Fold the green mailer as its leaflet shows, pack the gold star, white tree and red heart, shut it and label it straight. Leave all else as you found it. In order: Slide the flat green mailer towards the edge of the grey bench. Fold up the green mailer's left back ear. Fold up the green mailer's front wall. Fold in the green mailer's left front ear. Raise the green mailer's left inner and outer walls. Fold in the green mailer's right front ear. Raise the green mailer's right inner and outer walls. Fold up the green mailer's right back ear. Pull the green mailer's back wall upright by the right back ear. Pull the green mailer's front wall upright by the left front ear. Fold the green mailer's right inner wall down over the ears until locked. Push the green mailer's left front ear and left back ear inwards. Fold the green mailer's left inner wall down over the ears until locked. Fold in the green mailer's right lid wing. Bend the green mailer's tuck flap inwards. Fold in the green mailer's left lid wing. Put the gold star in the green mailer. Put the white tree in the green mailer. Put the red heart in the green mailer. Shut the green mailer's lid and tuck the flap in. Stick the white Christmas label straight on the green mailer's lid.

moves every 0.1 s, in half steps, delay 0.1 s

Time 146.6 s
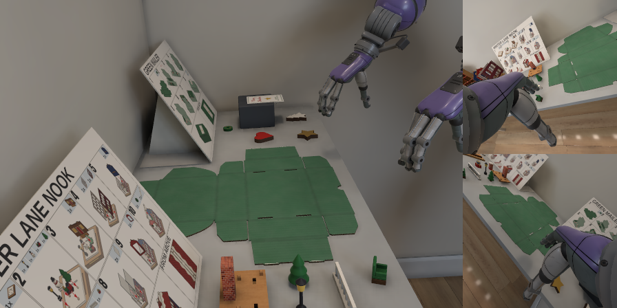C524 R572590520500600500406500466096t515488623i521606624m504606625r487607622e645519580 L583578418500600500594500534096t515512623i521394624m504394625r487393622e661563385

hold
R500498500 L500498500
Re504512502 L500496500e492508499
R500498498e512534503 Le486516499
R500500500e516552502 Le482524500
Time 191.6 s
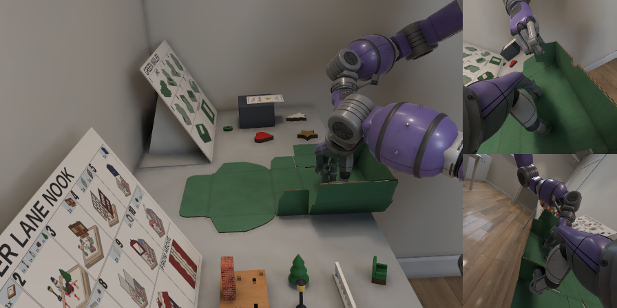C524 R569606494496596473488472405028t516517607i516577607m506544574r490540566e633561572 L553617465498600500513501401064t515493625i523414626m506414625r490460565e610574394

R516502450500476500500 Lt501489500m500503500r500500497
R522508456500480500500 Lt501493500i500504500m500498500r500500497
R520510466500486500500 Lt500495500i500504500m500496500
R502504496500500498500 Lt500496500i500503500r500499497
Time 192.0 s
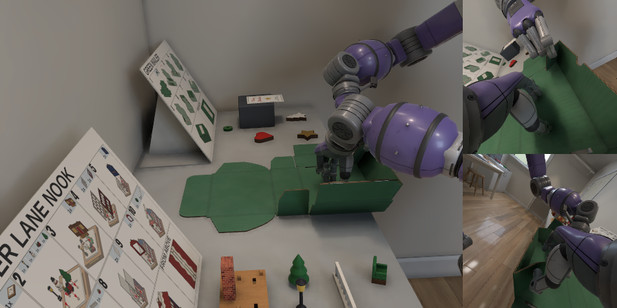C524 R573606484501596472504472404027t516518606i516577607m506544574r490540566e626564566 L553617465498600500513500401062t515492624i523413625m506418625r490460561e610574394

R480494530500512498500 Lt500497500i500502500m500498500r500499498
R476484556500524500500 Lm500498500r500499500
R488482562500530500500 Lt501498500i500501500r500500502
R510472556500528500500t500499500 Lr500500503
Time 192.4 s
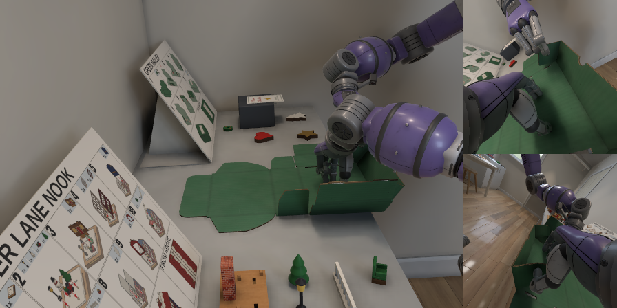C524 R571604491498596472494472404027t516518606i516577607m506544574r490540566e628563568 L553617465498600500513500401063t515493624i523413625m507416625r490459560e610574394

R530462546498522500500 Lr500501503
R530476550496518502500 Lt501498501
R518504558492518502500
R506524564490518502500 Lt501499501r500500501
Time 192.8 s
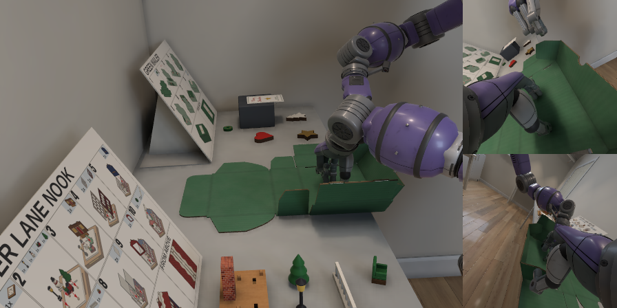C524 R576599501493596471479471407028t516517606i516577607m506544574r490540566e640555579 L553617465498600500513500401064t514493624i523413625m506415625r490460563e610574394

R502530564488520502500e548472524 Lm500499501
R500534558488518504500 Lr500500501
R498538556490518504500
R496542554490518504500
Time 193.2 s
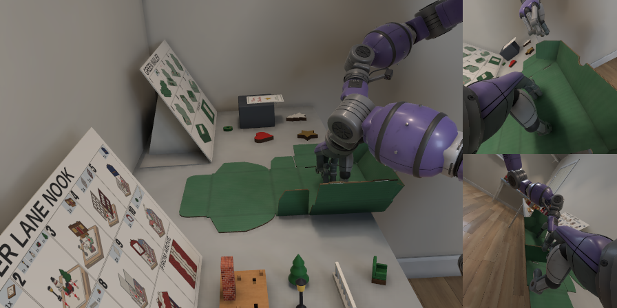C524 R577605514486593465468462413028t516517606i516577607m506544574r490540566e650549584 L553617465498600500513500401064t514493624i523414625m506415625r490460564e610574394

R494546552490520504500
R494550544492518502500 Lr500500501
R492552534494514502500
R488554520496508502500
